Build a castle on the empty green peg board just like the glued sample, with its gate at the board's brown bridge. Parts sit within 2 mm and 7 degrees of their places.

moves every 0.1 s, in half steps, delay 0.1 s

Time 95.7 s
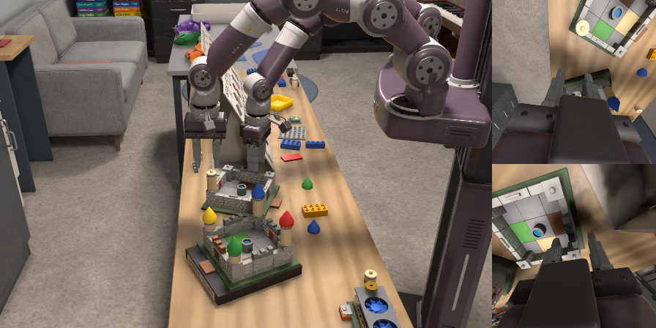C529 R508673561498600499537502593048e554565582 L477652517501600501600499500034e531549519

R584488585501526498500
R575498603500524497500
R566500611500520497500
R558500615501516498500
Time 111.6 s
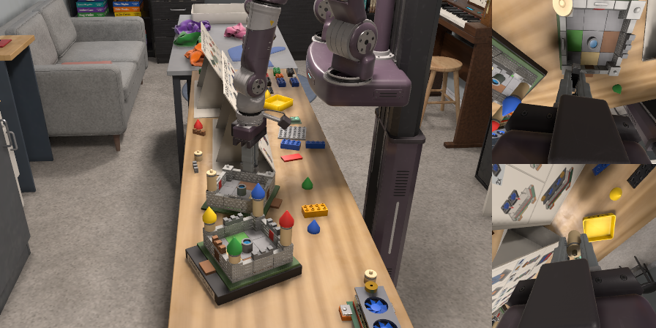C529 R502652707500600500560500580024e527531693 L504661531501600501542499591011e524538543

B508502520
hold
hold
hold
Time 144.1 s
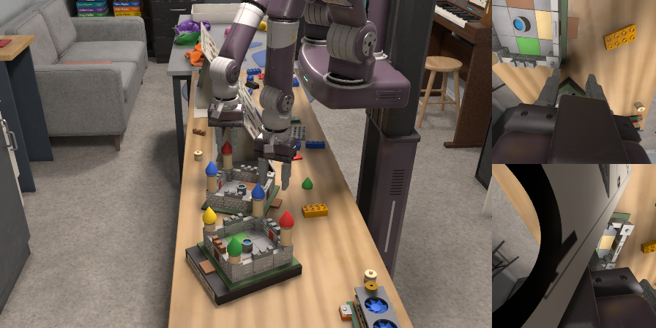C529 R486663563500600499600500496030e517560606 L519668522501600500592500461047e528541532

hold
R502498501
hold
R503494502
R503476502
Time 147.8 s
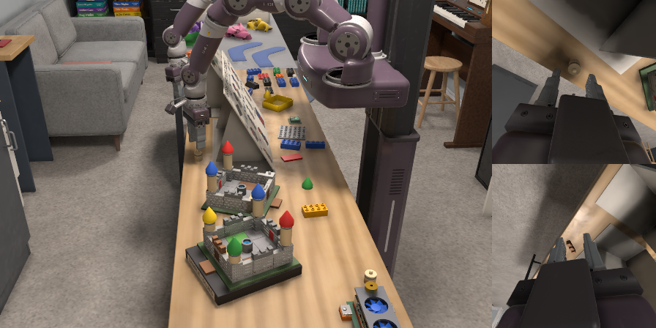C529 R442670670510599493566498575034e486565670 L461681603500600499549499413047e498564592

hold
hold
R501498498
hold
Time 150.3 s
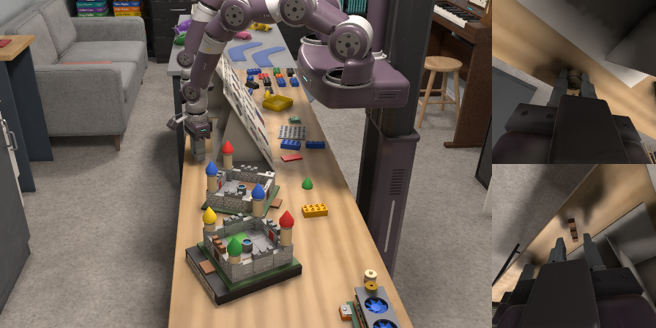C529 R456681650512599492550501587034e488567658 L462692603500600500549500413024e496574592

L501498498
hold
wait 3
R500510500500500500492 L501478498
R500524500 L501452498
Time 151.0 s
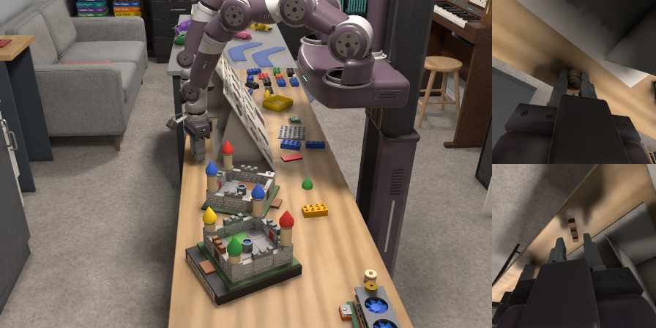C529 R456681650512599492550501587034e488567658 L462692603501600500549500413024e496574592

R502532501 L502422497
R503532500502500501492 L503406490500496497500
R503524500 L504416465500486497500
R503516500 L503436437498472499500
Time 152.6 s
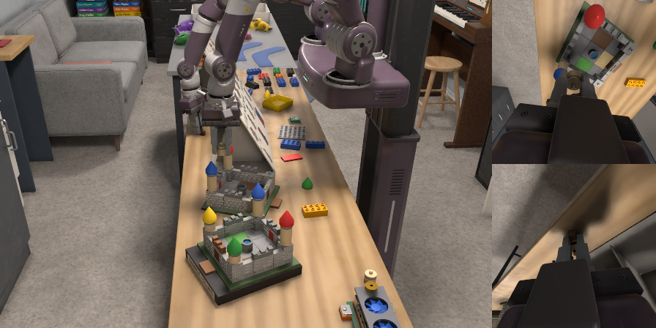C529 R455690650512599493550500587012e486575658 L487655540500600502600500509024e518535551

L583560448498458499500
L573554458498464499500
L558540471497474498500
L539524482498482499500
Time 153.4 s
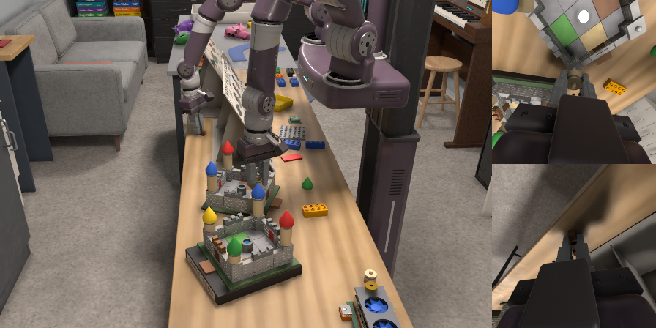C529 R455690650512599493550500587012e486575658 L508670526500600501588499547024e521544536

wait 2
R503498502
R502498504 L502498504
R502498504
hold
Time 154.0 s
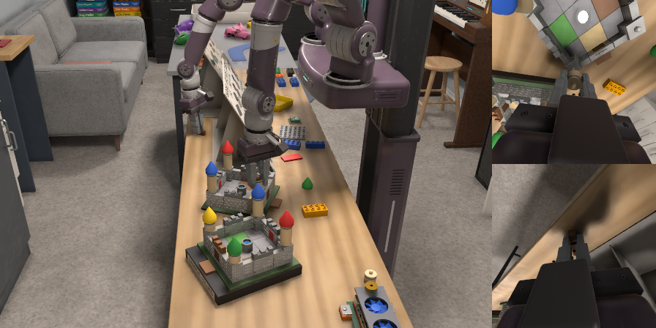C529 R455690650512599493550500587012e486575658 L509670527500600501588499547024e521544536

hold
hold
L501510498497498500500
L500522500
L500524500
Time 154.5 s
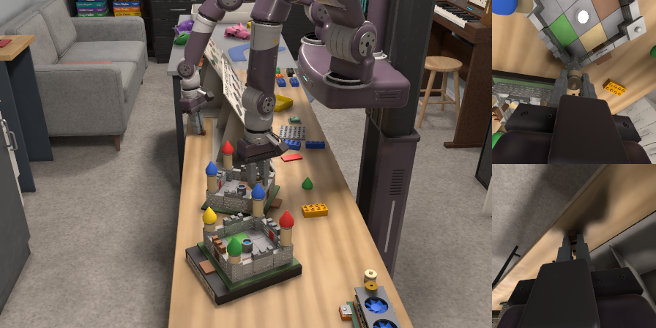C529 R456690651512599493550500587012e486575658 L509671527501600501588499547024e521545536

L502520501
L503514500
L502510501
L502506501
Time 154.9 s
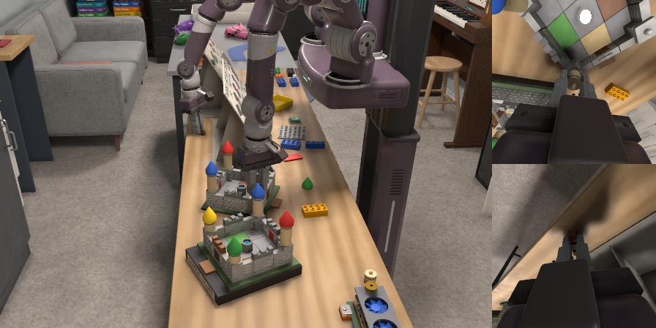C529 R455690650512599493550500587012e486575658 L508676526500600500588499547024e519549534

L503506502
L503506502
L502504501
L500502500
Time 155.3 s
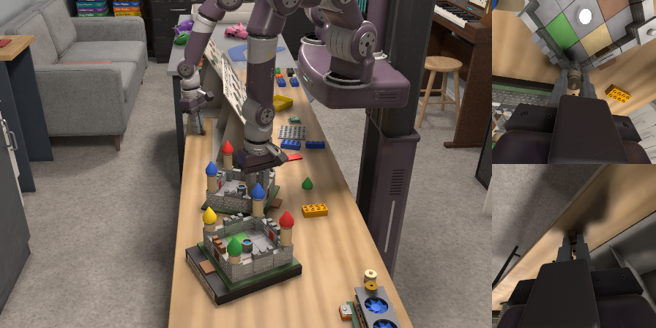C529 R456690651512599493550500587012e486575658 L508678527500600500588500547024e518551534

hold
hold
L502498501
hold
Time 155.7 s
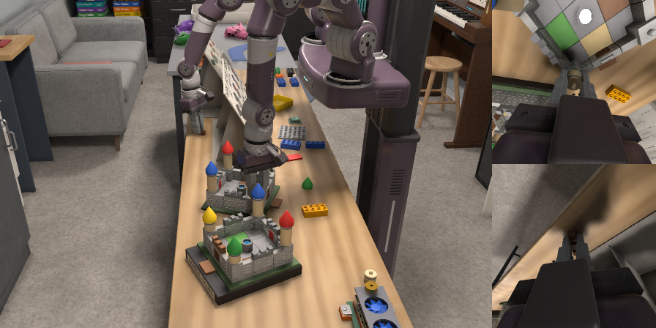C529 R456690651512599493550500587012e486575658 L508678527500600500588500547024e518551534

hold
hold
L502498501500500500513
hold
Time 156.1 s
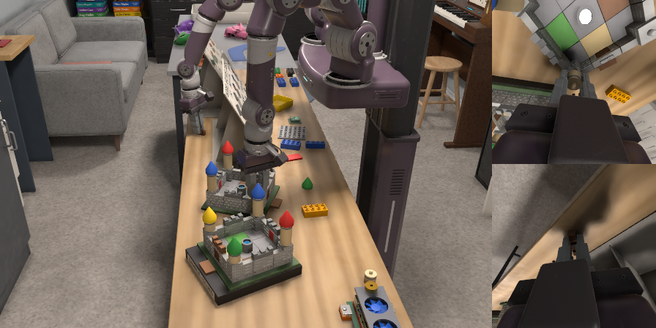C529 R456690651512599493550500587012e486575658 L508678527500600500588500547024e518551534

hold
hold
R502490501 L502492501
R502472501500502500500 L502478501
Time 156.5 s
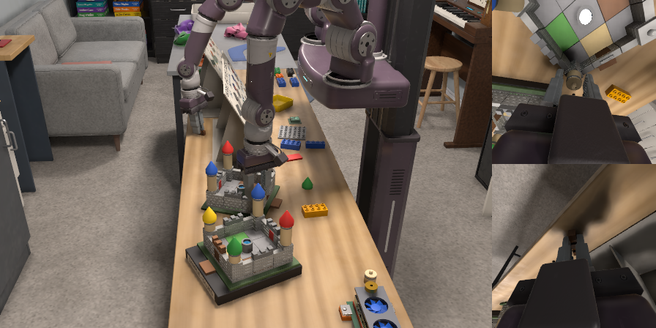C529 R456690651512599493550500587012e486575658 L508677527501600500588499547037e518551534

R502444501502510501500 L504460501499498502511
R499412502504522501500 L511440499500500500500
R496390502506528502500 L520436490500504500500
R496378502508528503500 L536456480500508500500
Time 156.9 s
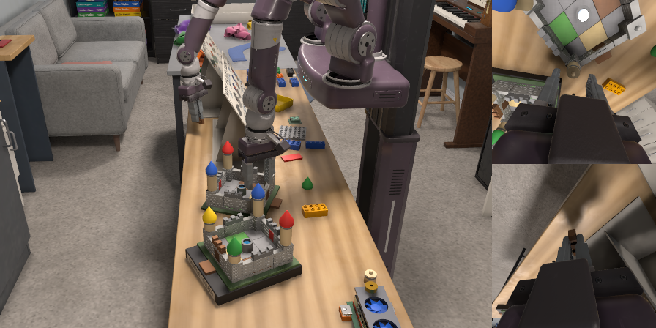C529 R455676651510599494559499580012e488564658 L509668526500600500588500547048e522544536

R500376500506522505500 L553486470500512500500
R504376498506508505500 L565516462501514498500
R513376500505494506500 L565534462500514497500
R524378498505480506500 L550532471498510499500
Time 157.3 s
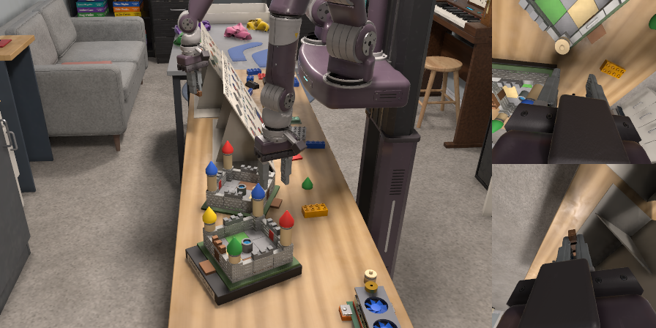C529 R455650651504600497568499573012e498544658 L521667519500600500592500539048e530540531

R536382500504470505500 L532520482500506500500
R546384500503466502500 L516506492500504500500
R554392499502462501500 L506500499
R564412496501460498500
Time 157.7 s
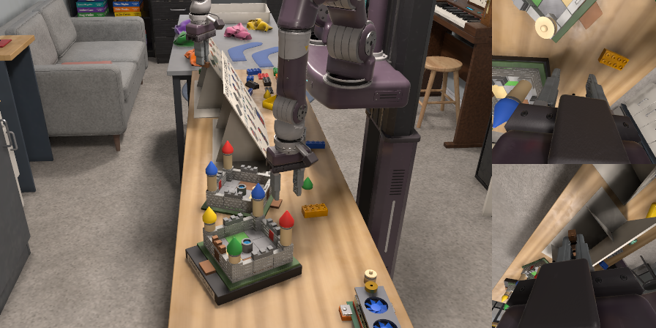C529 R463624650499600500550500586012e515526658 L526671516501600500594499535048e532544524

R578440494501460496500
R596472490500458497500
R608504487499456494500
R601538487500460493500
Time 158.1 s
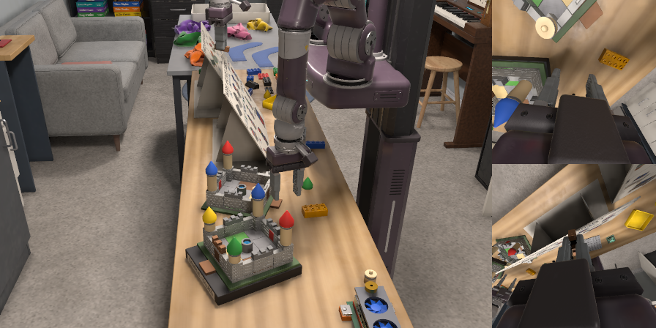C529 R481615648499600500522500598012e533515659 L526671516500600500594499535048e532544525

R588562487500464490500
R578580487500464490500
R567580488500468490500
R552560492499476492500
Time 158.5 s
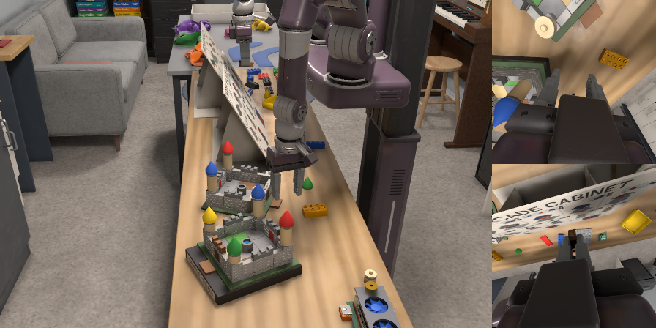C529 R500629645505600503495498600012e536516657 L526671516500600500594500535048e532544525

R535538494498486496500
R518516499498494499500
hold
hold
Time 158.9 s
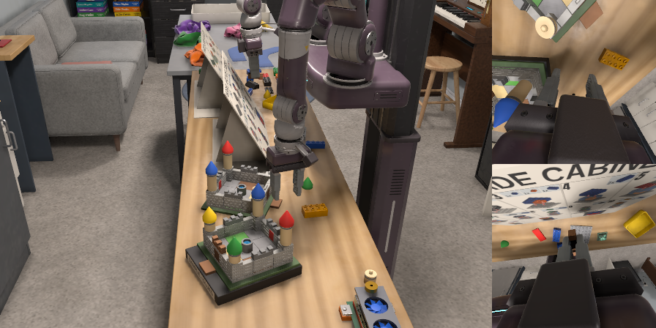C529 R505636644508600503486498599012e533519654 L526671516500600500594500535048e532544525

hold
hold
hold
R500500503
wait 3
B497504507
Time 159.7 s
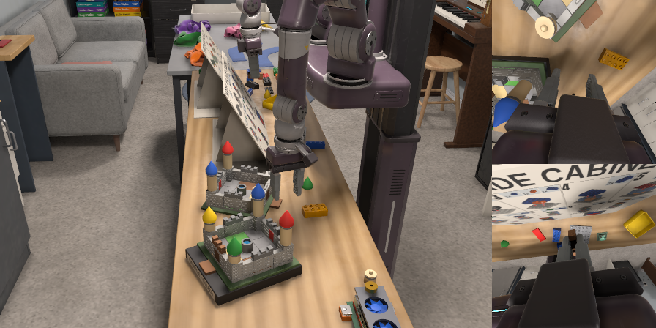C529 R505636644508600503486499599012e533519654 L526671516500600500594500535048e532544525

B491511522
R504498498 B484520538
B478527552
B474532562
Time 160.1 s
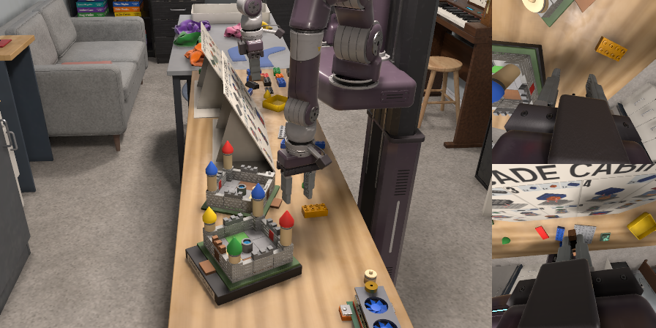C529 R507637636508600502480499598012e535519648 L536670510501600500591499541048e542544518

B472534567
B472534565
B475530559
B481523547
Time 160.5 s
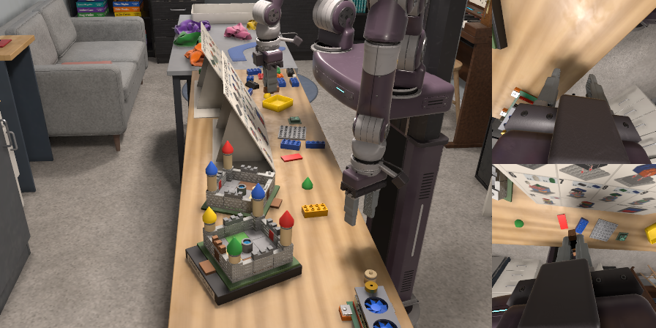C529 R519636608507600505462498592012e543519626 L572671490500600501582499557048e575544500

B488515531
R495502506498500499500 B495507513
hold
hold
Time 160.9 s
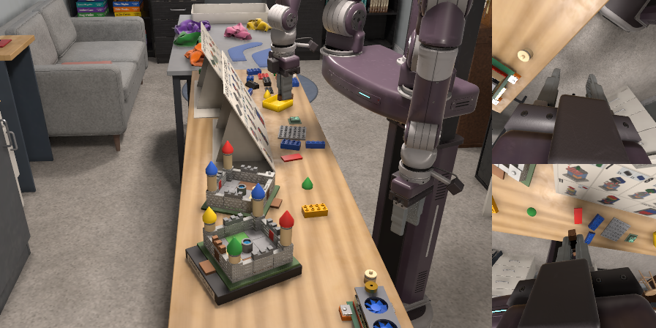C529 R528636596506600505453498588012e549519616 L591671483500600500576500565048e593544494

hold
hold
hold
R502498501 L502498501
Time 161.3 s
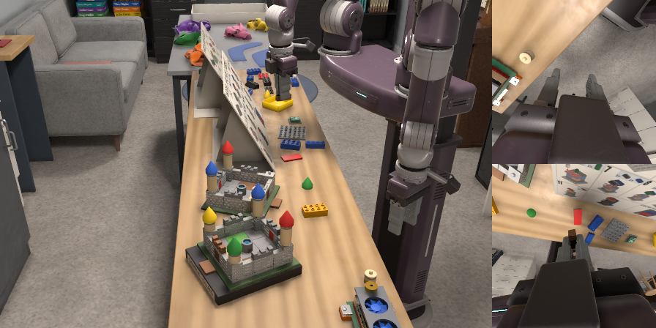C529 R526637596507600505453499588012e548519616 L590671483500600500576499565048e593544493

hold
hold
hold
R498508486500494500500 L489504489500504500500
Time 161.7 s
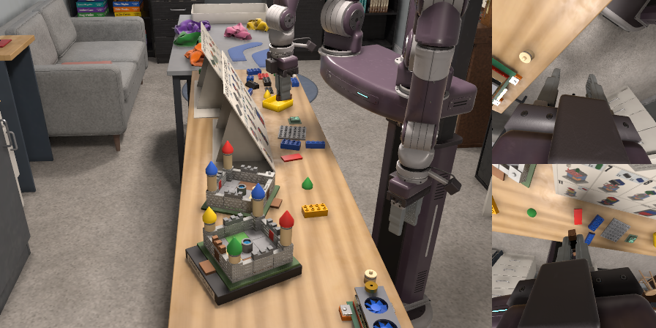C529 R526637596507600505453499588012e548519616 L590671483500600500576500565048e593544493

R493520467500486500500 L472510471500508500500
R485538441500476500500 L449520448500514500500
R478550420500468497500 L434526432500518500500
R475556408500462497500 L432528430500518500500
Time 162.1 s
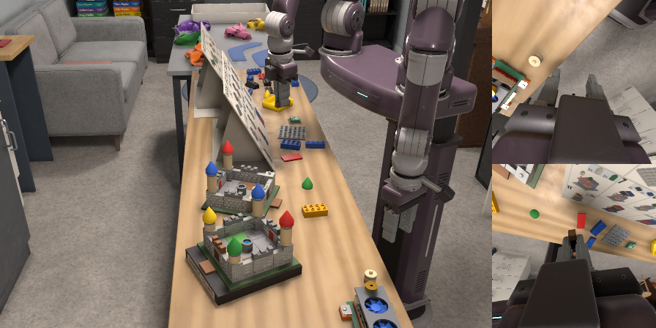C529 R525641589506600506444498583012e545523609 L584673477501600501580499560048e589548491

R476558403497462498500 L441526439499516502500
R479558403497462498500 L459520458499512502500
R478558405497460498500 L475512476499508502500
R478558405497460498500 L487504490
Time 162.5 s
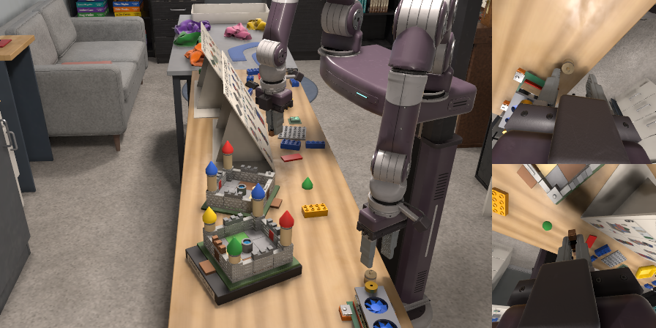C529 R520654568507599509423499564012e537537591 L572680464501600501586498551048e582557487

R476558406497462498500 L496500499
R479552416497466498500
R482544428498470499500
R486530449499478502500
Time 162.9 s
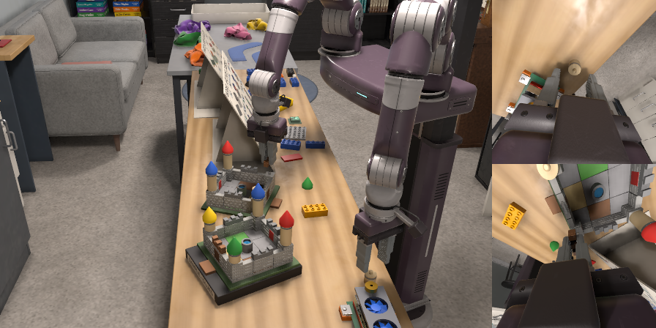C529 R515666548507599511409502541012e534554577 L570681462501600501587499549048e581558486

R490520467500486503500
R495508484500492503500
hold
hold
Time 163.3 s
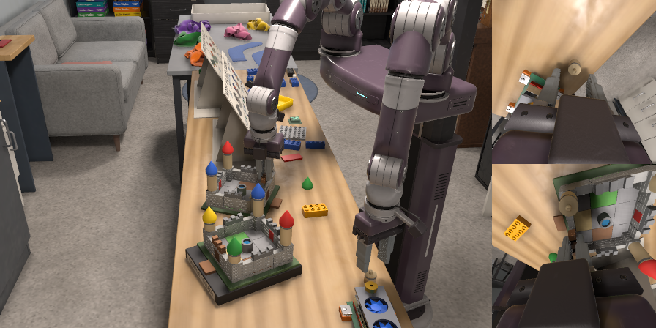C529 R513671539505599513404501529012e534563572 L570681462500600501587499549048e581558486

hold
hold
R500498503
hold
R502498504
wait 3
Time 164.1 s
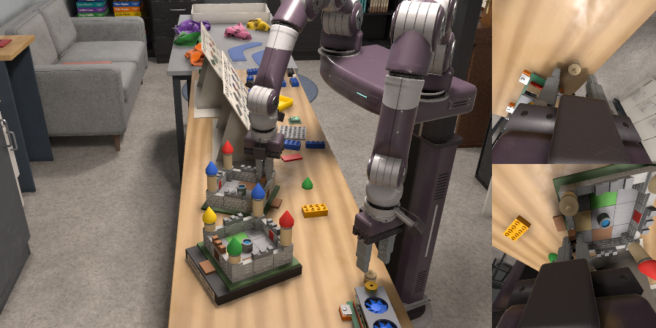C529 R513671539504599513404500529012e534563572 L570681462500600501587499549048e581558486

R503508502
R504518501
R504522501499500502500
R503520502
